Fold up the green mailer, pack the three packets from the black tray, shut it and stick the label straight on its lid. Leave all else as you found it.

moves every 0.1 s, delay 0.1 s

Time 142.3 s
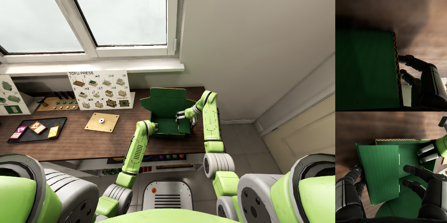C554 R523666346455589497411455509085t518433647i518533635m482533635r482432647e549625273 L467687350496587550400497498010t519511627i518485627m482483628r482504631e449640244 E500554

Rt500513501i500492503m500492502r500517503
Rt500510501i500491498m500491498r500515501
Rt500511499i500490489m500491489r500513499
Rt500510499i500493488m500493488r500511499
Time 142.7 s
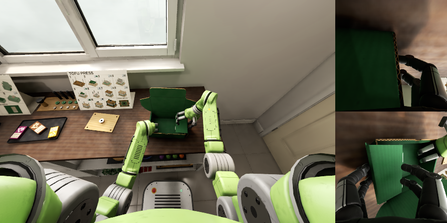C554 R523666346455589497411455509065t518447648i518528640m482527639r482447650e549625273 L467687350496587550400497498010t519511627i518485627m482483628r482504631e450640244 E500554

R499500499t500509499i500495489m500494490r500510499
Rt500513498i500491494m500491495r500515497
Rr500514497
R499500499t500510498i500492499m500492499r500513497
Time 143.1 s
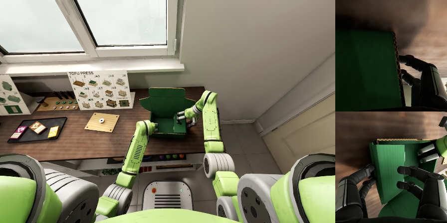C554 R523666346455589497411455509045t518458647i518519627m482518627r482458648e549625273 L467687350497587550400497498010t519511627i518485627m482483628r482504631e450640244 E500554

Rt500501499i500499501m500498501r500502499
Ri500501502m500501502r500498500
R498500499t500502495i500497502m500497502r500502498
R499501499t500504493i500496501
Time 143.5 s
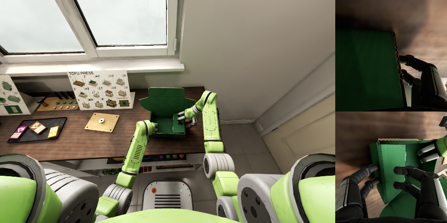C554 R523666346455589497411455509034t518464645i518513627m482512627r482463646e549625273 L466687350497587550400497498010t519511627i518485627m482483627r482504631e449640244 E500554

Rt500504493r500505497
Rt500503494i500496499m500496499r500505496
R500501499i500498500m500497500r500504496
Rt500501496m500499500r500502496
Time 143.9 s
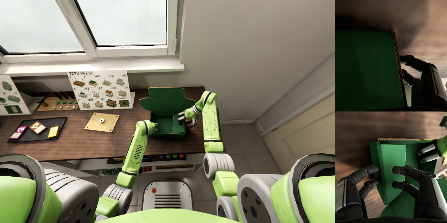C554 R522667346455589497411455509025t518468637i518509628m482508628r482465642e549625272 L467687350497587550400497498010t519511627i518485627m482484627r482504631e450640244 E500554

R500501499i500500501m500500501r500500497
Rm500501501
R501501499t500499499i500501501r500499498
R501501499m500501501
